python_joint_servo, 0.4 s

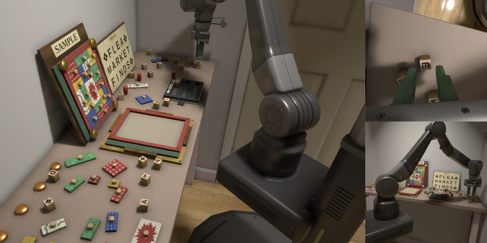R joints 15 47 67 0 66 -71, 610 -217 59, -1 1 -100, -83 57 1, 27. Torso joints 370. Camera -216 677 575, 57 -58 -58, -67 -74 7
arm.servo_j([0.266, 0.822, 1.178, 0.004, 1.149, -1.238])
arm.gripper.move(0.027)
torso.move(0.370)

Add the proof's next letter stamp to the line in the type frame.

arm.servo_j([0.266, 0.826, 1.191, -0.001, 1.120, -1.231])
